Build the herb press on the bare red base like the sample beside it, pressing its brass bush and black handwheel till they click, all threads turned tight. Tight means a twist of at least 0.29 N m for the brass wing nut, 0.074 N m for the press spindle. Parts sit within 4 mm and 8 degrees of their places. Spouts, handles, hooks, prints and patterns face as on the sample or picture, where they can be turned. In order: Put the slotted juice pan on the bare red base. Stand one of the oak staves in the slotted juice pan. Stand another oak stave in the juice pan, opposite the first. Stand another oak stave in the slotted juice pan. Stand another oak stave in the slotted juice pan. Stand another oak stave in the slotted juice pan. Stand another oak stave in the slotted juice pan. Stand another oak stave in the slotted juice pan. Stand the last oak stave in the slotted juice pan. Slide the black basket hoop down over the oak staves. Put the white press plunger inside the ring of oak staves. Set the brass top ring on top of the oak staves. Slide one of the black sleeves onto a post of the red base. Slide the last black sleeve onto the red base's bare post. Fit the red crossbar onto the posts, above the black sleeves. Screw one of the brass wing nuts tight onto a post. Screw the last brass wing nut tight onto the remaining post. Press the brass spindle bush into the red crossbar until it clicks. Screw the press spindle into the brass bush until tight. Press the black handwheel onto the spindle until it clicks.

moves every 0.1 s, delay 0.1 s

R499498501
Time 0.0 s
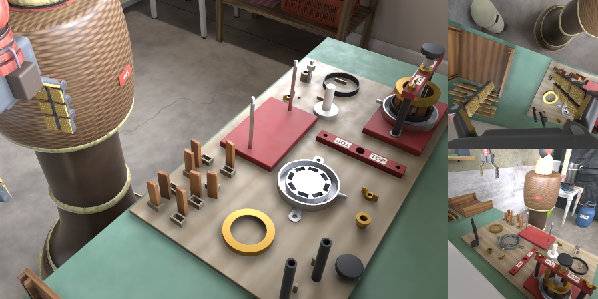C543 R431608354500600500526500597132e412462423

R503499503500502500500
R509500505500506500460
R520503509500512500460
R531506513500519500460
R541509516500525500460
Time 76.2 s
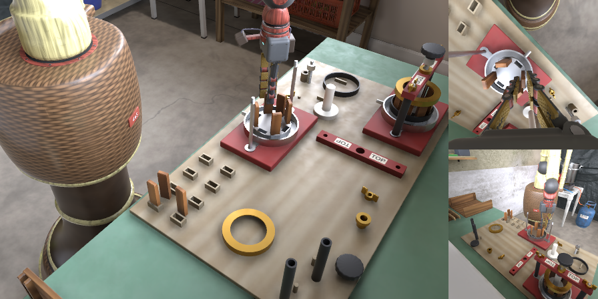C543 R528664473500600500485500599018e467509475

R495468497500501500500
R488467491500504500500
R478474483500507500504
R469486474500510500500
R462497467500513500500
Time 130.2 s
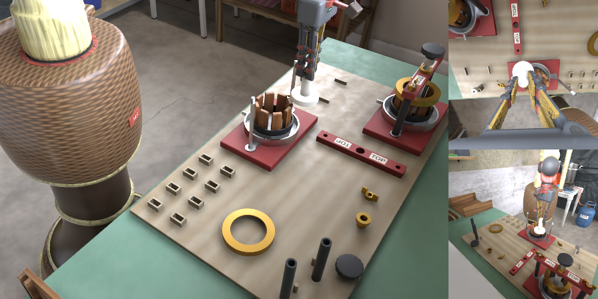C543 R546637463501600500438501421023e463503471

R463500500
R474502500
R486503500
R494502500
R499500499
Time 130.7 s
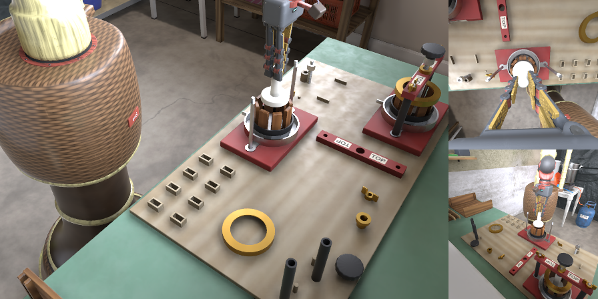C543 R530638463501600500438500421023e453497471

R499498499
hold
hold
hold
hold
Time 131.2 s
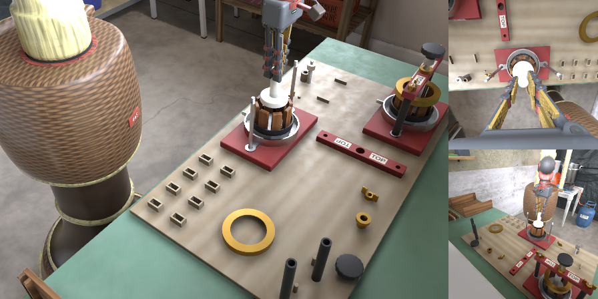C543 R530639463500600500438500421023e453497471

hold
R499499499
R498501499
R498502500
R498503500
R499502500
R499503499
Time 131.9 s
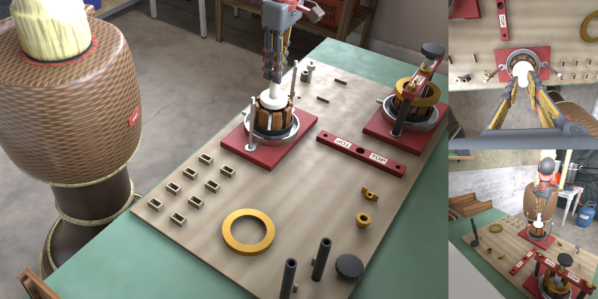C543 R530640463500600500438500421023e454498471

R499502499
R498503499
R498502499
hold
hold
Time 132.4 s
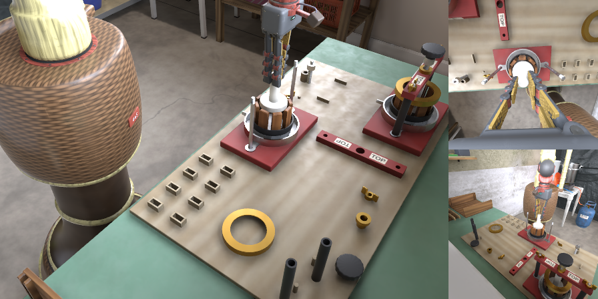C543 R530642463500600500438500421023e455499471

hold
R499501500
R499506500
R499514499
R499520499
R499523499
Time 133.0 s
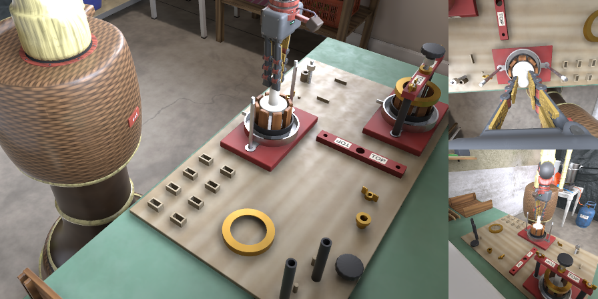C543 R530646463500600500438500421023e457501471

R499521500
R498516500
R498509500
R498503499
hold
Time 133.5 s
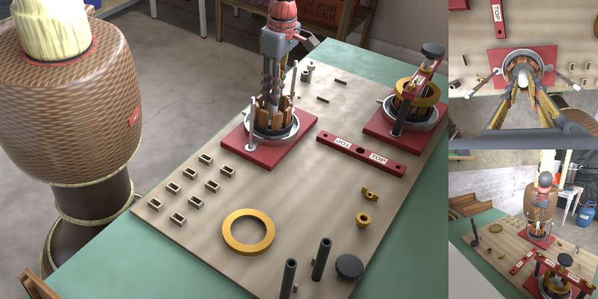C543 R530657463500600500438500421023e463506470

hold
hold
R499498500500500500511
R499497500
R499497499
hold
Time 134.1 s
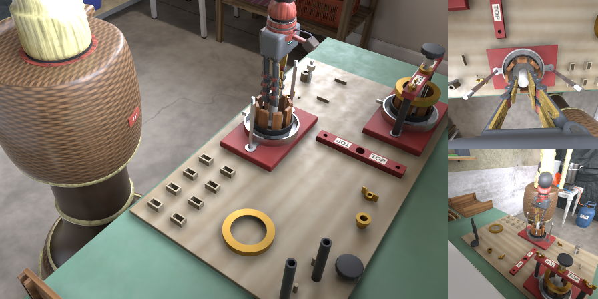C543 R530657463500600500438500421025e463506470

hold
hold
R499494500
R499487499
R498475497500501499500
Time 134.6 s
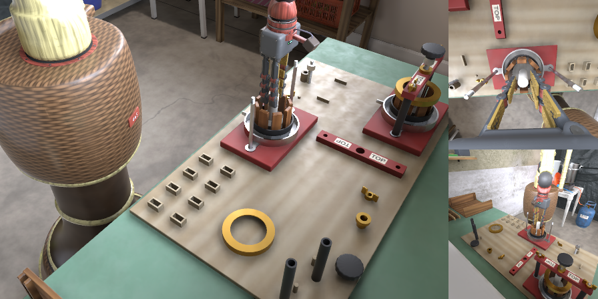C543 R530656463500600500438500421035e463506470

R497466493500501500540
R495463484500502500540
R493466473500503500540
R491477460500505500540
R489489452500506501540
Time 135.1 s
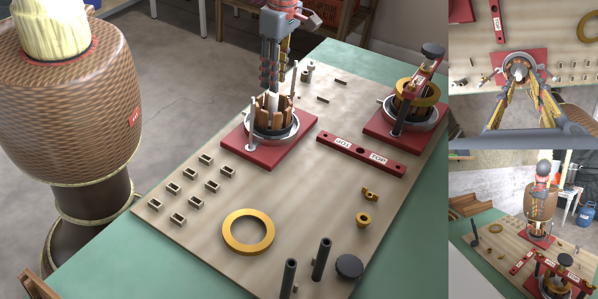C543 R528641456501600500436500423037e453498468

R488502449500506501540
R488512450500506500540
R488522453499506500540
R488528454499506500540
R488532455499506500540
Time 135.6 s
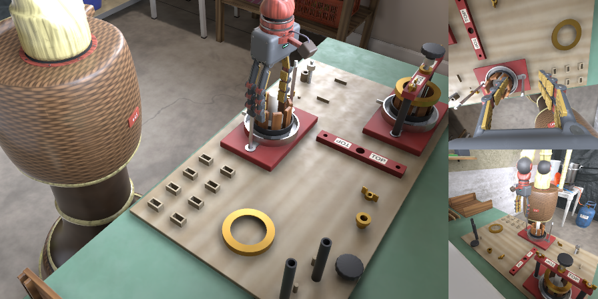C543 R523643431501600500428501431079e453499457

R489533455499506500536
R489533455499505500500
R489533456499505500500
R489533456499506499500
R489532456499506499500
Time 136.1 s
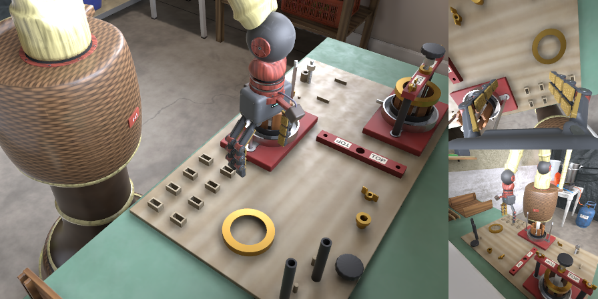C543 R518660407500600500421500438122e459511441

R489532457499506500500
R490531459499505500500
R492528467499504500500
R493523476498503500500
R496515487498502500500
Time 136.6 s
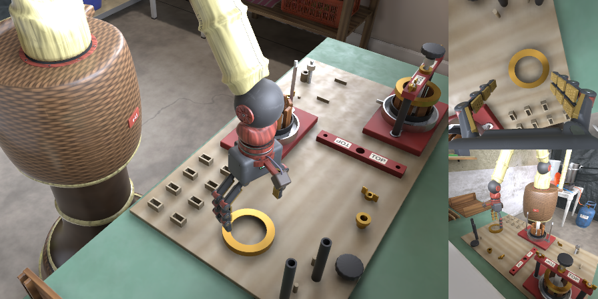C543 R513677386500600501416501446124e462524425

R498508495
hold
hold
hold
hold
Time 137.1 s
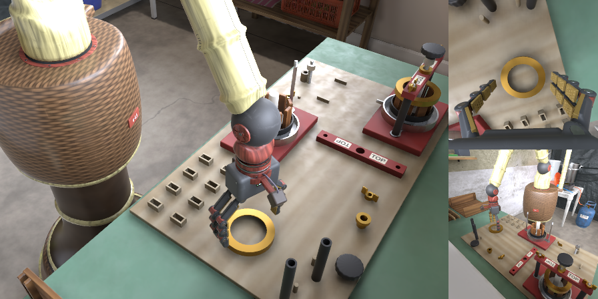C543 R512682382500600500415500448124e463528422

hold
R500498502
hold
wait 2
R499502501
R499506502
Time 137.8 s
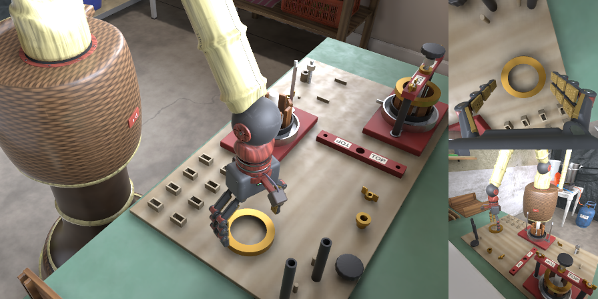C543 R512682382500600499415500448124e463528422

R499511502
R500513501500500499479
R500510501
R500503500
R499499501
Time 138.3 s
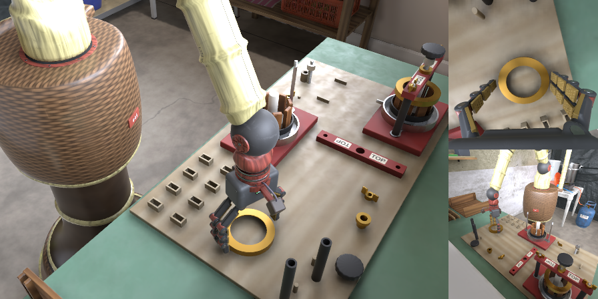C543 R512688382501600500415501448124e465532421

hold
hold
hold
hold
hold
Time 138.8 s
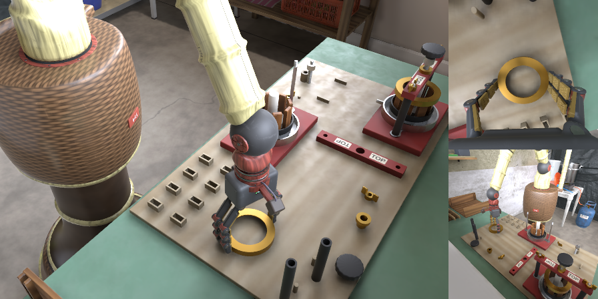C543 R512688382501600500415501448110e465532421

hold
R500499501500500500490
hold
hold
hold
hold
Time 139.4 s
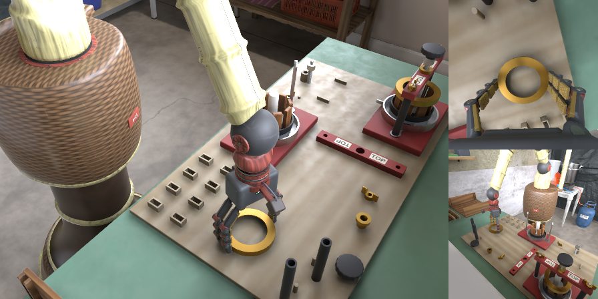C543 R512688382501600500415501448110e465532421

hold
R499494502
R500489504
R502478510
R503469518
R505462528
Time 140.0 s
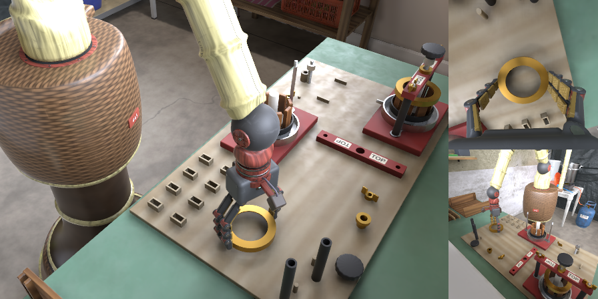C543 R512684384501600500415501448110e464529423

R507460535
R508459539
R509460540
R509460540
R509460540
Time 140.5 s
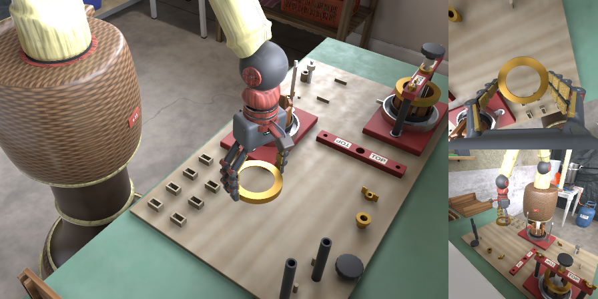C543 R516665401501600499415500448110e460514437

R508460541
R508460541
R509463542500500500500
R509467543
R510475546
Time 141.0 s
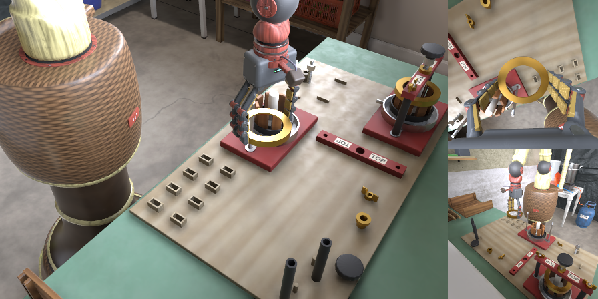C543 R521645422501600498415500448110e453501453

R510483549
R511491552
R511497552
R510506548
R508515540
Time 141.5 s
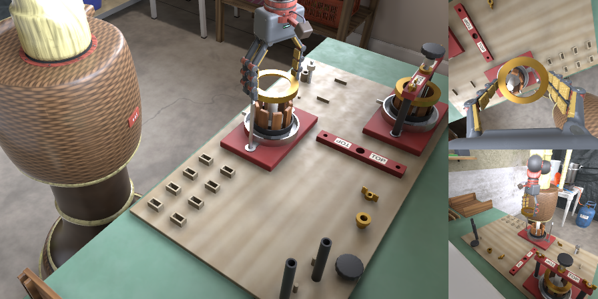C543 R527638448501600498415500448110e451497466

R505528528
R503537518
R501538510
R500530505
R499518502
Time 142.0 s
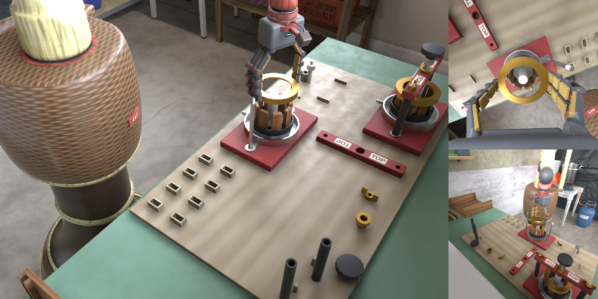C543 R530653463500600499415500448110e461504471

R499508501
hold
hold
R499498499
hold
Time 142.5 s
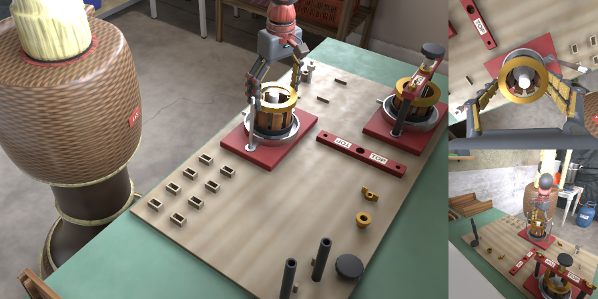C543 R530659463501600499415500448110e464507471

hold
hold
R498498498
hold
R498497498
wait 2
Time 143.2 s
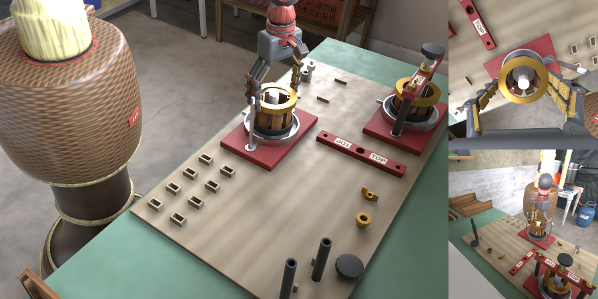C543 R530659463501600499415500448110e464507470

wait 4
R499499499
R499501499
R499502500
R499503500
R499503500
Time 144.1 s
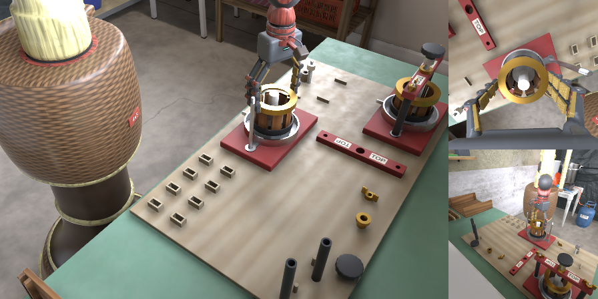C543 R530660463501600499415500448110e465508470

R498503499
R498502499
R498502499
R499502499
R499503500
